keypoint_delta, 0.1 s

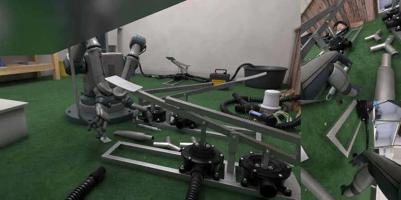R -268 395 886, -53 76 -36, 70 16 -70, 67, tips 15 6 122, 23 89 123, 6 89 123, -9 31 78, -19 32 70. L -40 435 1089, 16 96 -24, -96 9 -26, 68, tips 15 -6 122, 23 -89 123, 6 -89 123, -8 -32 78, -18 -32 71. Camera 495, 0 26 97, 100 0 0

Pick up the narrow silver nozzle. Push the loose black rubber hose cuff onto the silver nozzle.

R500507500497500503503501497t500500500i500500500m500500500r500500500l500500501 L500508500t500500500i500500501m500500500r500500500l501500500
